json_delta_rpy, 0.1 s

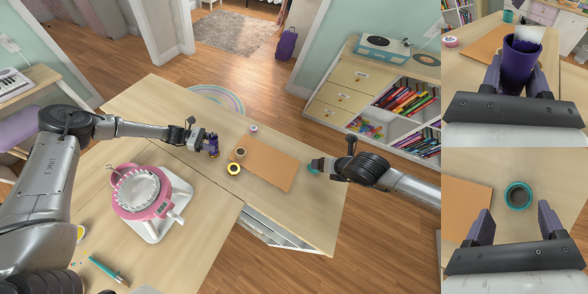R 594 -262 90, 45 10 -89, 22 -97 0, 68. L 532 178 87, 14 -99 -5, -99 -14 0, 39. Camera 223 25 620, 48 19 -85, 37 -93 0

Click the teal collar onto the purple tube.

{"left": {"grip": 0.36}}
